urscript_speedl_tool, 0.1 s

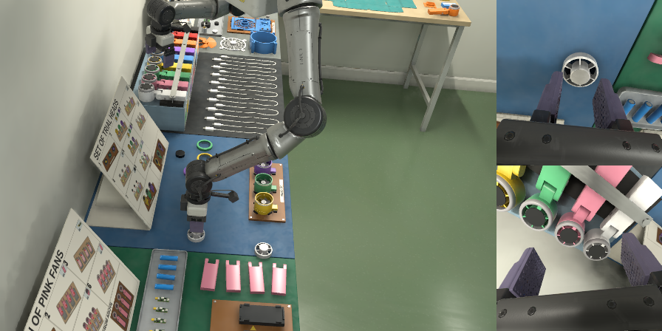R -231 935 1691, -5 100 6, 67 8 -74, 94. L -48 1125 1080, 0 100 0, -1 0 -100, 39. Base. Camera 1182, 6 64 77, 100 -9 0

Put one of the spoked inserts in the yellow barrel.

speedl(in_tool([0.000, 0.000, 0.000, 0.00, 0.00, 0.00]), a=5) # right
rq_move(0) # right
speedl(in_tool([0.001, 0.003, 0.028, 0.00, 0.00, 0.00]), a=5) # left
rq_move(148) # left
set_base([0.000, 0.000, 0.00])
